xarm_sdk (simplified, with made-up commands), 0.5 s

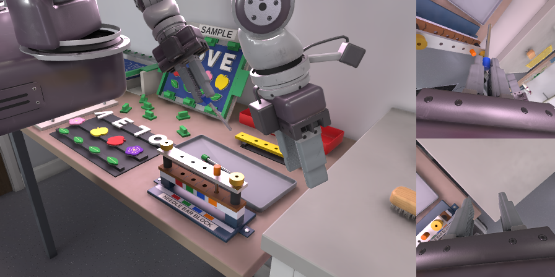R 227 -440 983, 19 -28 -94, -52 -84 14, 42. L 308 -178 999, -3 -65 -76, 44 -69 57, 13. Base. Camera -152 -597 1239, 66 58 -48, 66 -75 1
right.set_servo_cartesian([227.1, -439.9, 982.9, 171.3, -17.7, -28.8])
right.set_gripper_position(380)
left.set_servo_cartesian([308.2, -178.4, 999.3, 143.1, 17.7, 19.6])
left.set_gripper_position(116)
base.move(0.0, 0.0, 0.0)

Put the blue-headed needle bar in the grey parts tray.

right.set_servo_cartesian([227.0, -439.8, 982.9, 171.3, -17.7, -28.8])
left.set_servo_cartesian([360.7, -132.2, 937.1, 137.8, -23.1, -26.7])
left.set_gripper_position(71)
base.move(-0.1, -0.2, 0.0)
